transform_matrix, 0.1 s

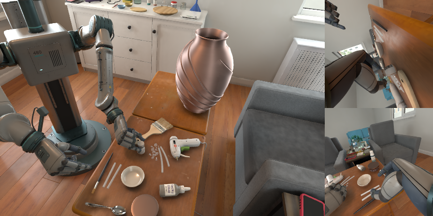R 759 -76 130, 13 74 -66, 99 -16 0, 23, tips 15 18 122, 15 77 123, 6 36 87, -9 31 78, -18 32 70. L 756 130 51, 67 60 -43, -67 74 -2, 17, tips 15 -22 122, 15 -74 123, 7 -35 85, -9 -31 78, -18 -32 69. Camera 1169 -124 661, -57 49 -65, 62 78 5
right matrix: 0.105 0.986 0.126 0.759 0.653 -0.164 0.740 -0.076 0.750 0.005 -0.661 0.130; gripper: 0.023; thumb: 0.015 0.018 0.122; index: 0.015 0.077 0.123; middle: 0.006 0.036 0.087; ring: -0.009 0.031 0.078; little: -0.018 0.032 0.070
left matrix: -0.310 -0.670 0.674 0.756 -0.300 0.742 0.599 0.130 -0.902 -0.017 -0.431 0.051; gripper: 0.017; thumb: 0.015 -0.022 0.122; index: 0.015 -0.074 0.123; middle: 0.007 -0.035 0.085; ring: -0.009 -0.031 0.078; little: -0.018 -0.032 0.069

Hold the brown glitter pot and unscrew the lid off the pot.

right gripper: 0.024; middle: 0.006 0.036 0.086; ring: -0.009 0.031 0.077
left matrix: -0.310 -0.670 0.674 0.752 -0.300 0.742 0.599 0.127 -0.902 -0.017 -0.431 0.055; thumb: 0.016 -0.022 0.122; middle: 0.007 -0.036 0.086; little: -0.018 -0.033 0.071
